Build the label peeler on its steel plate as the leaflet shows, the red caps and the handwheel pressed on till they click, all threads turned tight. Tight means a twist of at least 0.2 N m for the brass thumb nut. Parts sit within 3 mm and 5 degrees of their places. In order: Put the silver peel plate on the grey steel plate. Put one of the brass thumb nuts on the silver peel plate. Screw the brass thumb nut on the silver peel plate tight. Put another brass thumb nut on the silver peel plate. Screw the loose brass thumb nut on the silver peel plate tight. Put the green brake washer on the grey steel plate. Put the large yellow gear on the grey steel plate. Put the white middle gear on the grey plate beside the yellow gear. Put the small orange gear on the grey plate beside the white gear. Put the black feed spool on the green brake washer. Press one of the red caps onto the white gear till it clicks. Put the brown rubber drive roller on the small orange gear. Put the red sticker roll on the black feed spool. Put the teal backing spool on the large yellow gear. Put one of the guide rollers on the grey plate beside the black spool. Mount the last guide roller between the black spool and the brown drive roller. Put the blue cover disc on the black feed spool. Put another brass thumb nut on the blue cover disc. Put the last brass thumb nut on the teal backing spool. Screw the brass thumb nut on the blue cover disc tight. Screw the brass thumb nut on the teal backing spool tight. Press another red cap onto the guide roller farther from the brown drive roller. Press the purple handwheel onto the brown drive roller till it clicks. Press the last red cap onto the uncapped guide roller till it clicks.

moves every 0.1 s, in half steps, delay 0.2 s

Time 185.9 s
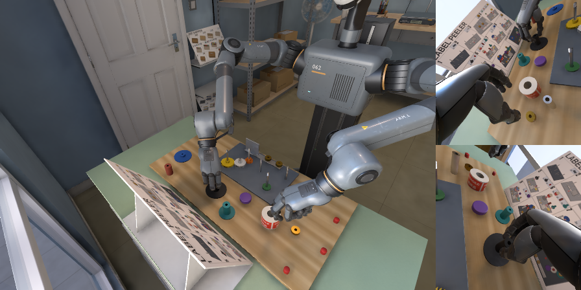C539 R489649382501600500506499400018t517529624i525563625m506563625r487540567e508568486 L543635337500600501600500505050t517486624i527420625m506421625r487460567e647557364

Ri499484494r500500497 L497510482500488500500t500497500i499506500m500503500
R502490500r500500497 L497510482500488500500t500496500
R504474500t504529487i499485494r500500497 L495510482498488500500t500496499i500505499m500504499r500500499e484492505
R522458501t503527489i499486495m500486494r500500497 L497510482498488500500t500498500i500501500m500501500r500499500
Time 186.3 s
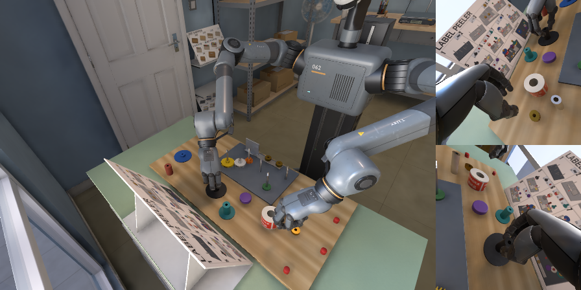C539 R488649382501600500506499400014t517531623i525562624m506562624r487540563e508568486 L542637333500600501599500514031t517477624i526429625m506430625r487460567e644558364

R554446499t503525490m500487494e513444509 L497508482500486500500
R580442499t503524490i499487495r500501497e518430507 L497510482500486500500m500499500r500500501
R592442497t503523491m500488494e522432507 L497510480500488500500i500499500
R596444498i499488496m500488495e526436504 L497510482500488500500
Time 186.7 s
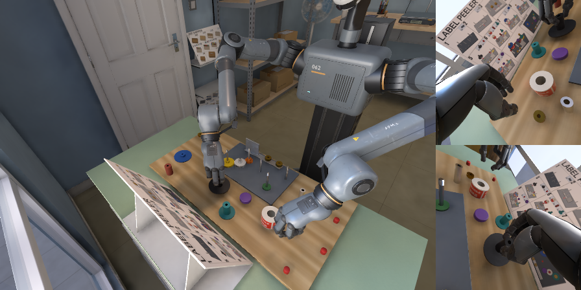C539 R494641382501600499506499400014t517531623i525562624m506562624r487540559e509562488 L541640329500600501597500524026t517475624i525432625m506432625r487459566e641557364

R594444498t502522492r500501499e530438502 L495512482498488500500
R592444499e532442500 L495508482498488502500
R594444498e532446498 L497510482500488500500
R586460499e530456496 L497510480500488500500
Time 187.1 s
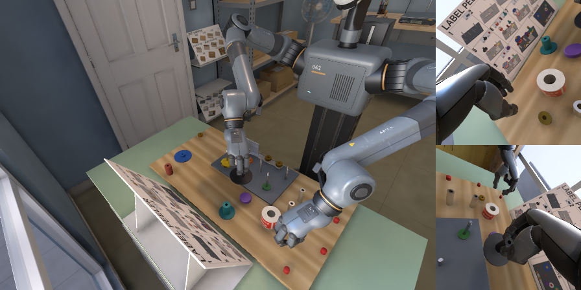C539 R514629382501600500506500400015t517531623i525562624m506562624r487541557e515547489 L540642325500600501594500533027t517475624i525431625m506432625r487460567e638557365

R570486498e525470488 L495512482500486500500
R546510499e519484485 L495512482500486500500
R520526499e511496483 L495510480498488500500
R506528500 L495510482498488500500
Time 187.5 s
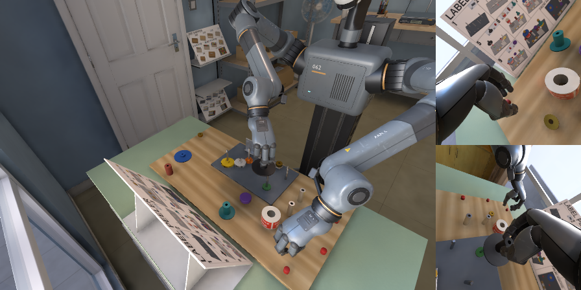C539 R532621381500600500506500400015t517531623i525562624m506562624r487542557e522537488 L539644321500600501591499542027t517475624i525431625m506432625r487460567e634558366

L495510482500488500500
L495510482500488500500e488514499
L495510482500488500500e492516498
L495510482500488500500e490514501
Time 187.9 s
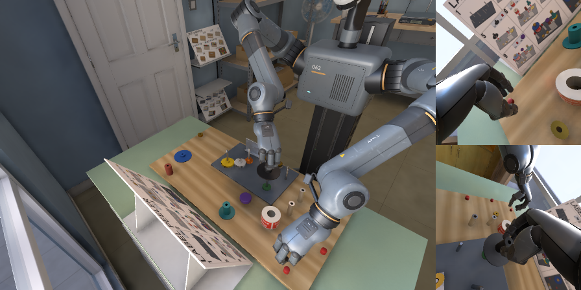C539 R535626381501600500506500400015t517531623i525562624m506562624r487542557e523537485 L538647317500600501587500550027t517475624i525431625m506432625r487460567e631559366

L495512482500488500500e488512503
L495510482498488500500e488512501
L497508484498488500500e492514498
L499506488500492502500
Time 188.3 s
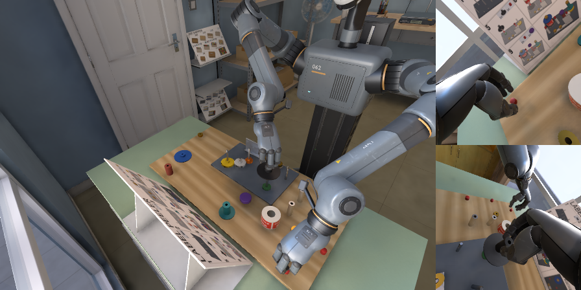C539 R535626381501600500506500400015t517531623i525562624m506562624r487542557e523537485 L537649313500600501582499558027t517475624i525431625m506432625r487460567e628563366

hold
hold
hold
R500502500496500500500e496504502 L500514500498500498500
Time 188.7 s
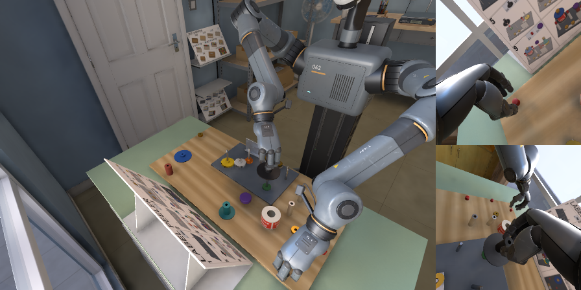C539 R535626381501600500506500400015t517531623i525562624m506562624r487542557e523537485 L537650310500600501578500562027t517475624i525431625m506432625r487460567e627565366

R500506500494500500500e494506504 L500530500t500496500i500504500m500503500
R500506500496500500500e494504504 L500536500t500494500i499506500m500505500
L498528500t500493500i499506500m500505500e498522496
R502506500 L500514502t500494500i499506500m500505500
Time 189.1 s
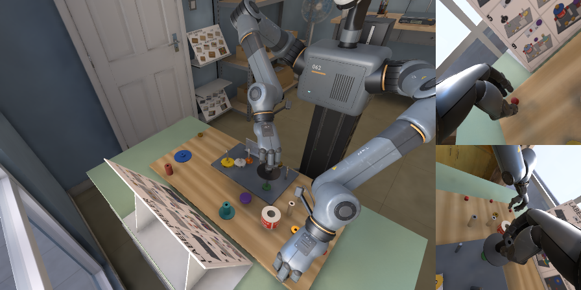C539 R535626381500600498505498400015t517531623i525562624m506562624r487542557e523537486 L537653310500600500578500562026t517475624i525432625m506432625r487460567e626566366

R502512502 L502504500t500494500i499506500m500505500
R502524502 Lt500494500i499506500m500505500
R500536500 Lt500498499i500502499m500502500
R498546500 Lt501487495i499507497m500504497r500500498
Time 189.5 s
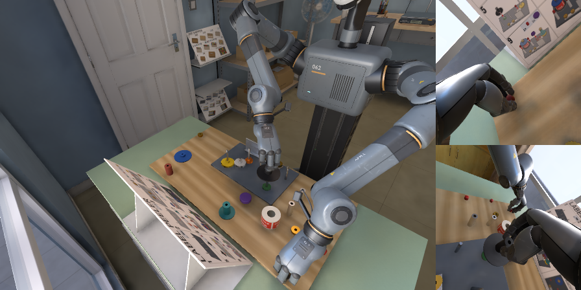C539 R535628381500600497505497400015t517531623i525562624m506562624r487542557e522538485 L537657310500600500578500562012t517467624i525439625m506438625r487460567e626569365

R500550500 Lt503478491i499511495m500508495r500500497
R500552500
R500548500e480542493 Lt503477490i499513495m500510495r500500497
R500536500e486532495 Lt503475489i499514494m500512495r500500497
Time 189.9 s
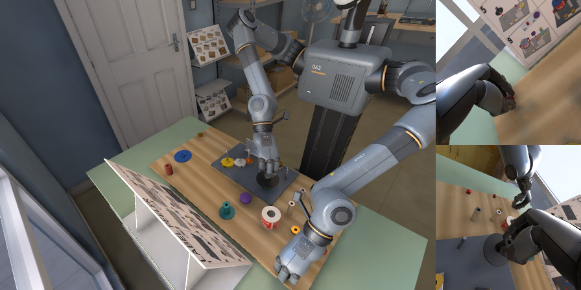C539 R535637381500600497505497400015t517531623i525562624m506562624r487542557e518545483 L537657310500600500578500562007t517464623i525441625m506440624r487460566e626569365

R500522500e490522499 Lr500500497
R500510500e494512500 Lr500500497
Re498504500 Lr500500497
Lt504477490i499513495
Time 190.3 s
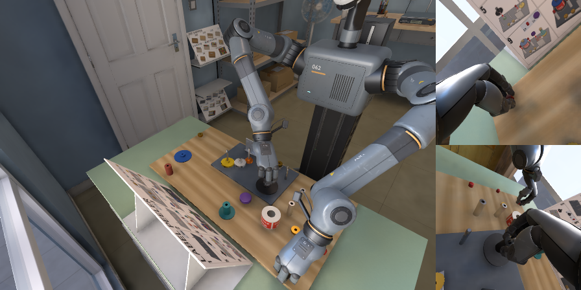C539 R535645381500600497505497400015t517531623i525562624m506562624r487542557e515552482 L537657310500600500578500562005t516463623i525442624m506440624r487460562e626569365

Lm500512494r500499497
Rt501517494i499490496m500491496r500501500 Lt504479491i499512495
Rt500506498i500497499m500497499 Lm500511495
R500500502500502500500t500499500i500501500m500501500r500499500
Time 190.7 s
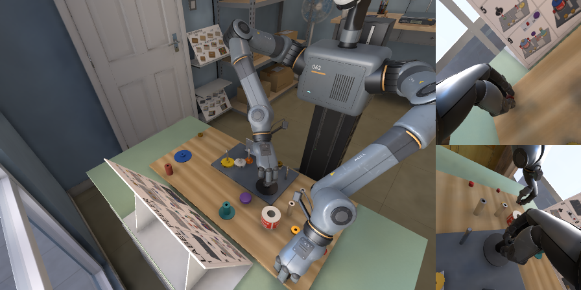C539 R535645381500600497505497400015t517531623i525562624m506562624r487542557e515552482 L537657310500600500578500562005t517463623i525442624m506440624r487460559e626569365

Rt500499500r500499500 Lt503479492r500499499
Rt500499500i500502500m500502500
R500502500t500498500i500502500m500502500 Lt503479491r500499499
R500496500t500496500i500505500m500506500r500500502 L500496500
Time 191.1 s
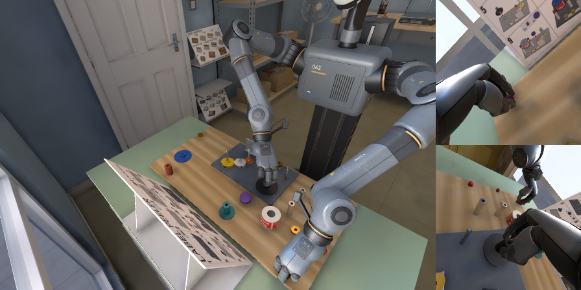C539 R535645381500600497504497400018t517529623i525564624m506563625r487542557e514553482 L537657310500600500578500562005t517463623i525442624m506441624r487459557e626569365

R500474500t500495500r500499505 L500476500
R500450500500498500500t500497501r500500506 L500452504
R492438502t500493501i501507500m500507500r500499506 L495444524
R478442507500502502500r500499505 L493452549500498500500
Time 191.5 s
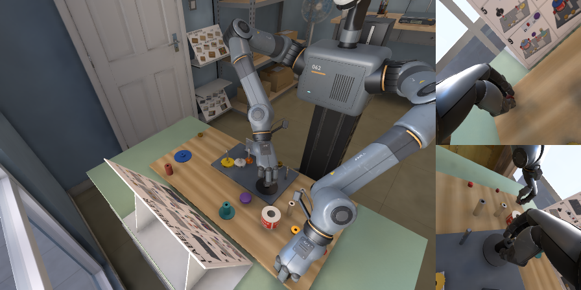C539 R535643381500600497504497400026t517526623i525568624m506568624r487541559e515551483 L537655310500600500578500562005t517463623i525442624m506441624r486458556e626568365

R453464513500514500500e498484530 L485468577e514464505
R427488520502524500500r500500502 L476480598500498500500e512472505
R405506526502530500500 L470488608502498500500e502476508
R397510526500530500500e474524536 L472488608502496500500e493476510
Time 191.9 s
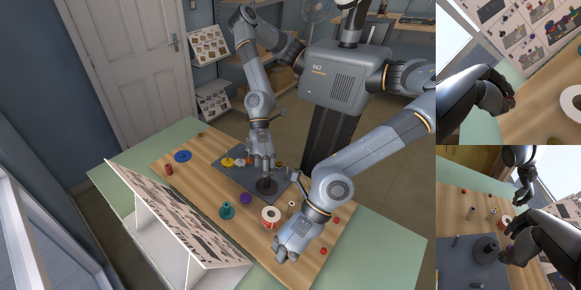C539 R530632382500600497501497400039t517519624i526574624m506575625r487540565e519542487 L535645320500600500578500563005t517463623i525442624m506441624r486458556e630560366

R397514528500530500500r500500501e470534536 L476488608e487478513
R395514528502530500500 L476488610500498500500e481480515
R393514528502532500500 L474488610500498498500
R395514526500532500500e483528519 L474488608
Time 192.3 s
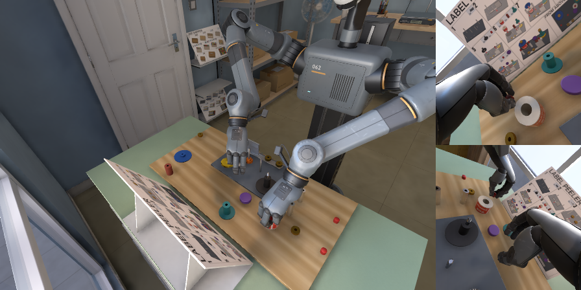C539 R509634388500600497479497402040t517519624i526575624m506575625r487540566e514547494 L529642343500600500576500565005t517463623i525442624m506441624r486458556e629555368

R397514526500530500500e481536519 L476488608502498500500
R395514528502530500500e487528511 L476488608
R395512528500530500500e492518502 L476488608500498500500
R397512528500530500500 L474488608500496500500
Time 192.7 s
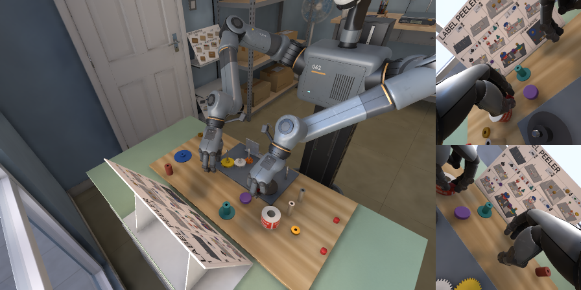C539 R486637394501600498457499410040t517519624i526575624m506575625r487540567e510552498 L523640367500600500575500566005t517463623i525442624m506441624r486458556e623551373

R397514528502530500500 L476488608e452488539
R395512526502530502500 L476490608500498498500e451488545
R397512526500530502500 L474492606e449494547
R405512526500528500500 L478500597502498500500e452502543
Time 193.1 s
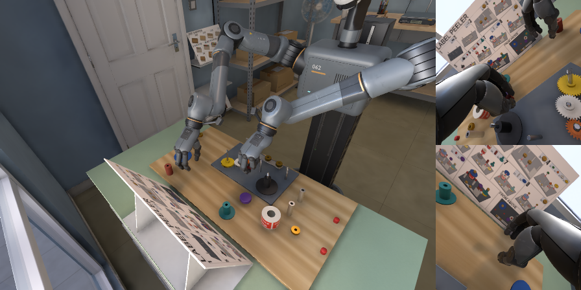C539 R463640400502600499437500422040t517519624i526575624m506575625r487540567e509557497 L518637390500600500573500568005t517463623i525442624m506441624r486458556e614549380

R429508518500522500500 L484520573e458512535
R455504511500514502500 L491542545500498500500
R480500501 L497546518
R494500498 L500538506
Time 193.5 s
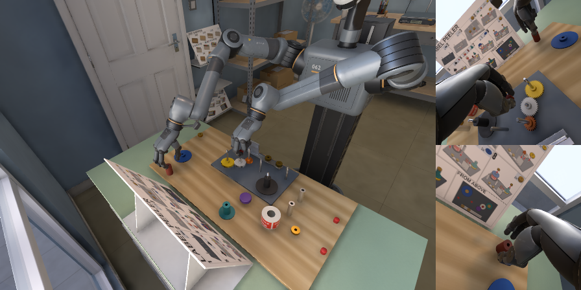C539 R443643406502600499423501436040t517519624i526575624m506575625r487540567e508563493 L513638411500600501573499569005t517463623i525442624m506441624r486458556e604549389

L500524500
L500508500
hold
Lt502479491i499513495m500512494
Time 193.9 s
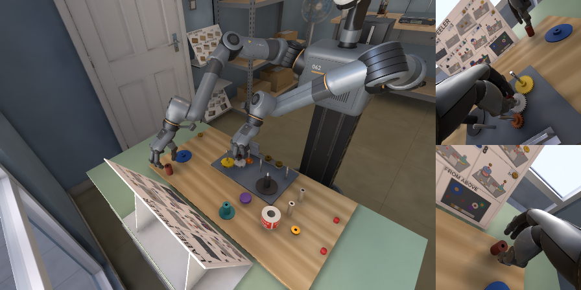C539 R440644406501600499421501438040t517519624i526575624m506575625r487540567e508564492 L513646413501600500572499569005t517463623i525442624m506441624r486458556e600554390

R502502500
R500514500 L502502502496500504500
R500528502500502500500t500503500i500498500m500497500 L502504504492502506500
R500532500t500509500i499492500m500492500 L500508504
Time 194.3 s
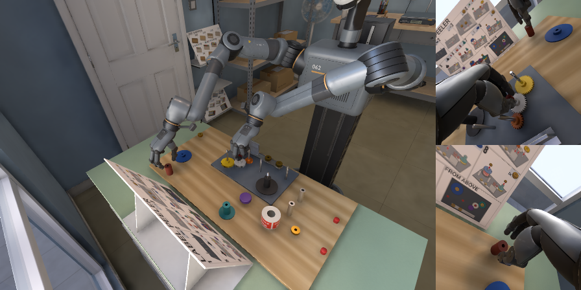C539 R441644406501600499421500438040t517519624i526575624m506575625r487540567e508564492 L512646413500600500572500569005t517463623i525442624m506441624r486458556e600554390

R500526500t500512500i499489500m500488500 L500514502498500500500
R500516500t500504500i500499500m500498500 L502518500
Rt502516495i499493498m500493497r500500498 L502520500
Rt501508498i500495499m500496498r500500499 L500520500t502482493i499511496m500510495e492508504
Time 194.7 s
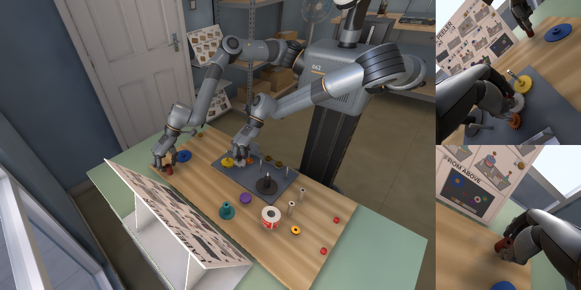C539 R440650406501600499421501439023t516527624i525567625m506567625r487540567e507567491 L513648414498600497572504569005t517463623i525442624m506441624r486458556e599555391

Rt502521493i499487497m500488496r500500497 L500520500
Rt504532486i498480494m500481493r500500497 Lt503479492i499512496m500511495
Rt505537483i498480493m500481492 Lt503477491m500512495
Rt505536483r500500497 L502508500t503476490i499513495m500512494
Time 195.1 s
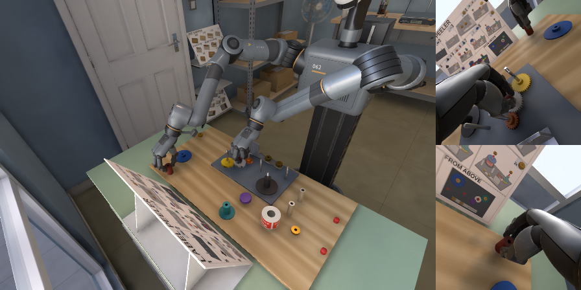C539 R441650406501600499421500439019t517530623i525566624m506565624r487540565e507567490 L512651414497600496572505569005t517464623i524443624m506441623r486458556e598556391

Rt505534485i499482494m500483493r500500497 L502500500
Rt504530487i499484494m500484493 L502494500i499512495
Rt504527489i499485495m500486494r500500497 L502490500
Rt504524491i499487496m500487495 L502490500t503477491m500512495
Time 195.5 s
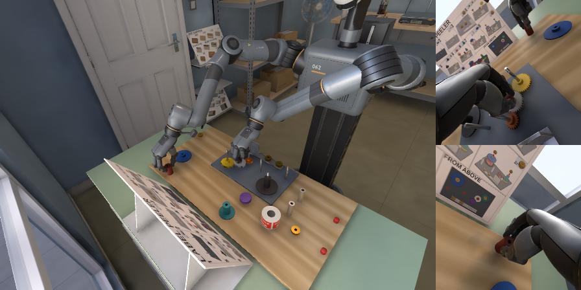C539 R440650406501600499421501439018t516531623i525565624m506565624r487540561e507567490 L512650414498600497572504569005t517464623i524443624m506441623r486458556e598556391

Rt503521493i499488497m500488496r500501497
Rt503520493i499489497m500489496
Rt503518494i499490497m500490496 Lt503479492i499512496m500511495
Rt502517494r500501499 Lt503480493i499511496
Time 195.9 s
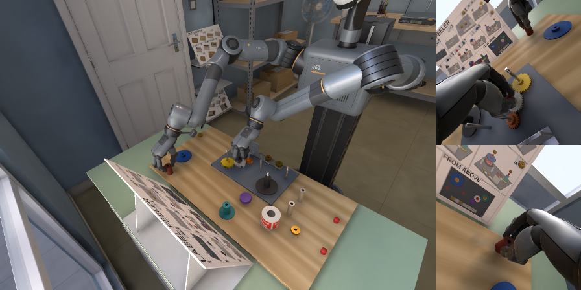C539 R440650406501600499421501439019t516530623i525565625m506565624r487541558e507567491 L513650414498600497573504569005t517463623i524442624m506441624r486458556e598556391

Rt502517495i499491497m500491496 Lt503481493m500510495
Rt502518494i499490497r500502499 Lt502483494i499510496m500509496
R504498500t503521493i499489497m500489496 Lt502484494
Rt503524492 Lt502485494i499509496m500508496
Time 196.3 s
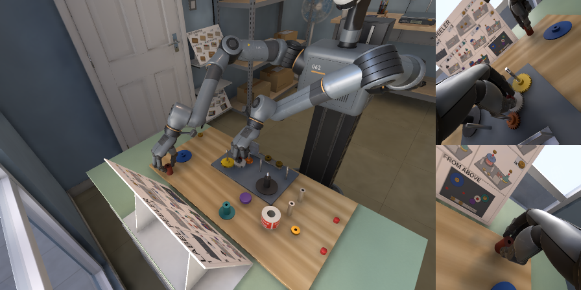C539 R440650406501600499421501439019t517529623i525565624m506565624r487542557e507567490 L513650414498600497573504569006t517464623i524442625m506441624r486458556e598555391

Ri499488497 Lt502486495i499508497
Ri499488496 Lm500507497
Rt503522492m500488495 Lt502484494i499509496m500508496
Rt502521493i499488496m500489495 Lt501492497i500505498m500504498
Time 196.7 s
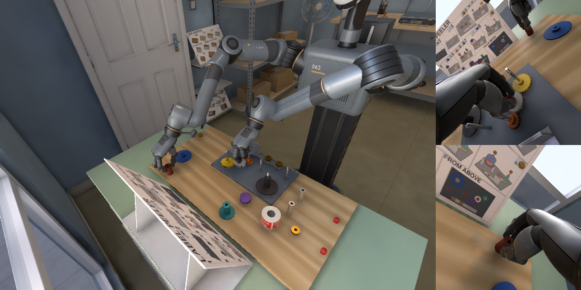C539 R440650406501600499421501439019t517530623i525565625m506565624r486543556e507567490 L512650414498600497572504569006t517464623i524442624m506441624r486458556e598555391

Lt499500500i500501500m500501500
L502494500500502500500t500501500i500499500m500499500
Lt500501500i500498500m500498500
Lt500501500i500498500m500498500
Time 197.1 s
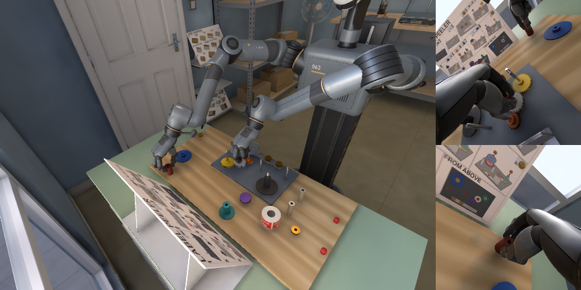C539 R440650406501600499421501439019t516530623i525565624m506565624r486543556e507567490 L512650414498600497573504569009t517466624i525441625m506440624r486458556e598555391

Lt500502500i500497500m500497500
L502486502t500505500i501495500m500495500r500501504
L502460502500498500500m500496500r500502506
L502436496t500505500i500496500m500496500r500502506e518462503
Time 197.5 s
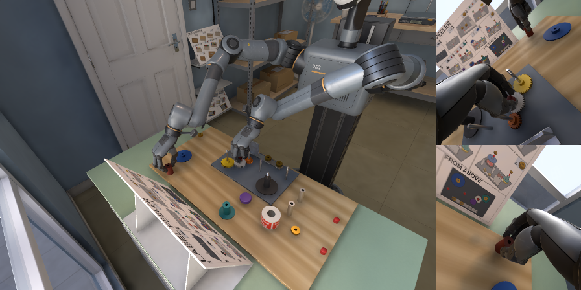C539 R441650406501600499421501439019t516530623i525565624m506565624r486543556e507567490 L513649414498600497573504568013t517468624i525438625m506437624r486458556e599555391

L503426488t500508500i501492500m500492500r500501506e526456500
R502490502 L510436471500506500500t500513500i501488500m500487500
R504474502 L517458447500520498500t500517500i502484500m500483500r500500503
R526462500 L523478422500530498500t500518500i502482500m500482500r500500502
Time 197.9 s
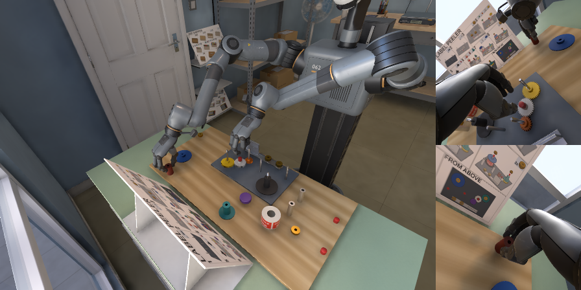C539 R441650406501600499421501439019t516530623i525565624m506565624r486543556e507567490 L513635412497600497573504568028t517475624i526431625m506430624r487460564e603548391

R562460504e501460544 L530490402502534498500t500514500m500488500e575496443
R589458511e503458558 L534494394502536498500e579500447
R601458514 L534494392502538498500e577504453
R607462514 L532496394502538498500i500499500e568504464
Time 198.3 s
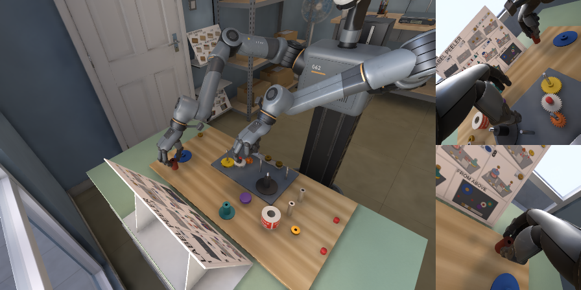C539 R449642407501600499421500439019t516530623i525565624m506565624r486543556e507561496 L518631394498600498586503551066t517494624i527412625m506411624r487460566e616545380

R607464514 L532496392502536498500e557502475
R605466512 L532496392502536498500e545502483
R601466512 L528494396500534500500e541520478
R599466512 L526496406500532500500e538548466
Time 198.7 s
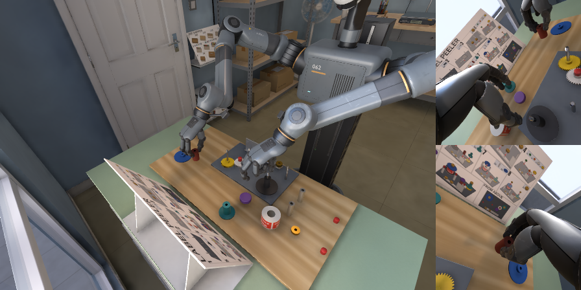C539 R472634410500600499421499439019t516530623i525565624m506565624r486543556e509553508 L526630371499600500597501525069t516496624i527411625m506410624r487460566e631546372

R601464512 L525506422500532498500
R605464512 L521526441500526498500
R607464514 L512552461
R605464514 L505566480
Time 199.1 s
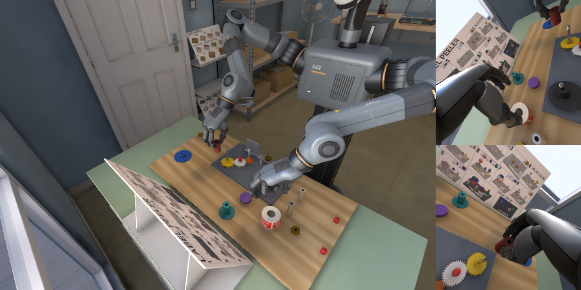C539 R494626412500600499421499439019t516530623i525565624m506565624r486543556e512548514 L531631352499600501600501501069t516496624i527411625m506410624r487460566e639554366

R599470512e516474497 L502556494
R589486511 L500538498
R565514508 L500518500
R538538504 L500506500500502500500
